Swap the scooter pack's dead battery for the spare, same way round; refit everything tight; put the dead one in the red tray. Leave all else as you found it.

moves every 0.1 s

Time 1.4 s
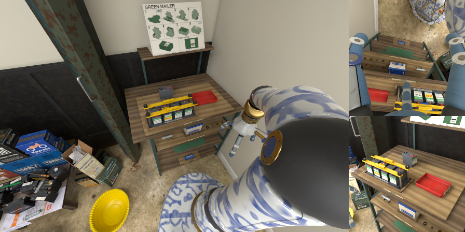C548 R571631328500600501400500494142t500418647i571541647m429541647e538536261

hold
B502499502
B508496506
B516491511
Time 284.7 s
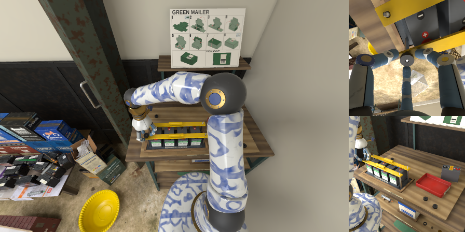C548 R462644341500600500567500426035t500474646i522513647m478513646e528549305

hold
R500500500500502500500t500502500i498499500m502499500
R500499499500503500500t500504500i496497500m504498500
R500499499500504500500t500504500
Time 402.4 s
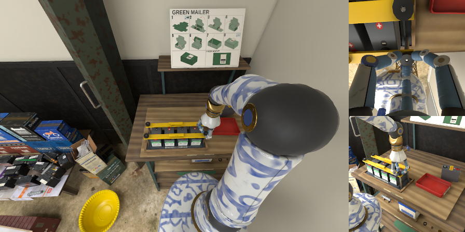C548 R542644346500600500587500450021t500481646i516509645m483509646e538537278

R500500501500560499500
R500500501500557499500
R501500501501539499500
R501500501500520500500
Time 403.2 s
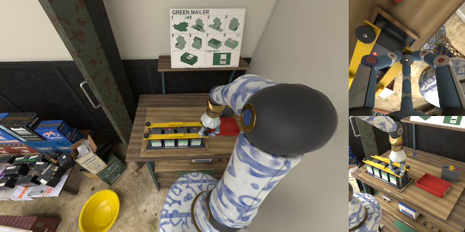C548 R542644346499600500514500401021t500482646i516509645m483509646e538537278

R501500501500507499500i487489493m516490491
R501500501500507499500
R501501500500508500500e493501501
R501501500500508500500e485501502
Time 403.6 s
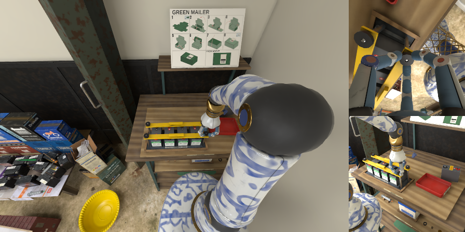C548 R542644346500600500502500400021t500482646i516509646m484509646e537537278

R501501500500507500500e481501503
R501501500500507500500e481502503
R501501500500508500500e482503503
R501501500500508499500i486490492e482503503
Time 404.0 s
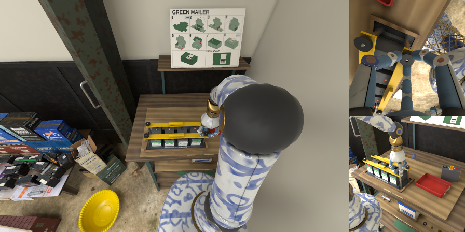C548 R542644346499600500492500400021t500482646i516509646m484509646e530538278

R501500501500507499500e484503503
R501500501500504500500
hold
hold
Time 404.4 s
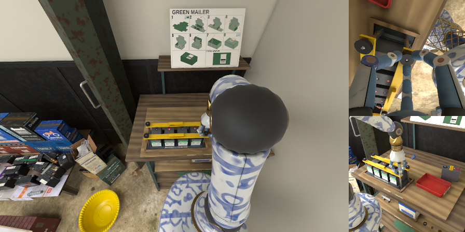C548 R542643346500600500486500401021t500482646i516509646m484510646e526539279

Rt500509496i489493494m511492494
R501500500500494500500t500503499i497498499m503498499e494501502
R501500500500474500500t500499500i501500500m499500500
R501501500500453500500t500499500i501500500m499501500
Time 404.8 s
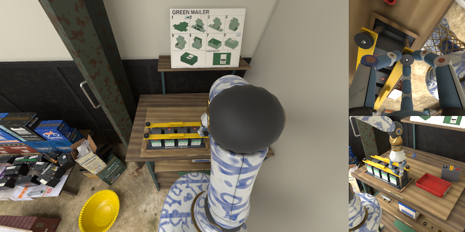C548 R543644346500600500510500400024t500480646i517510646m482510646e525539279

R501501500500442500500t500498500i502500500m499501500
R500500500500440500500t500498500i502500500m499501500
R500500500500439501500t500497500i503501500m498502500
R500500500500439501500
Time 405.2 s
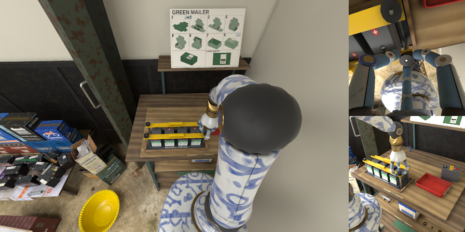C548 R543644346500600500582500443029t500477646i520511646m480512647e529538278

R500499500500440501500i502501500
R500499500500440501500t500498500i502502500m498501500
R500500500500441501500
R500500500500440500500
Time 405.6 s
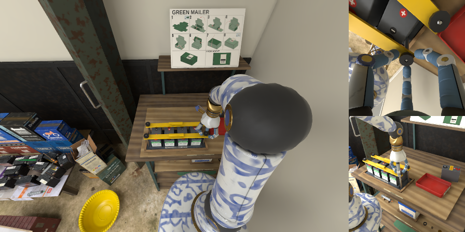C548 R543644346500600500597500526034t500475646i522512646m478513647e532538278

R500500500500440500500
R500500500500440501500
R500500500500441501500
R500499500500440501500
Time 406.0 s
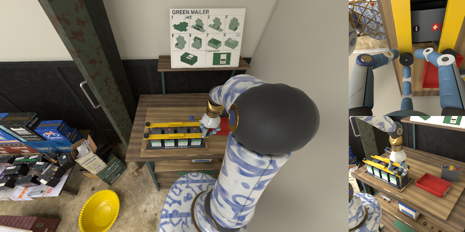C548 R542644346500600500543500590034t500475646i522513646m478513647e533538278

R500499500500439501500
R500500500500440500500
R500500500500441500500
R500500500500440500500
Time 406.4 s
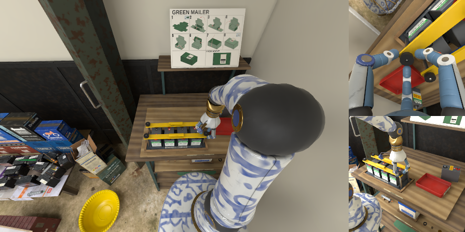C548 R542644346500600500468500595034t500475646i522513646m478513647e534538278

R501500500500440501500
R500500500500440501500
R500500500500440500500
R500500500500440500500
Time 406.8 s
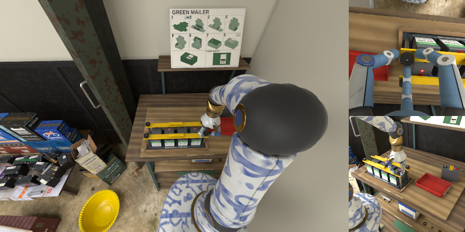C548 R543644346500600500404500526034t500475646i522513646m478513647e535537278

R500500500500440500500
R500500500500440500500
R500499500500440500500
R500499500500440501500
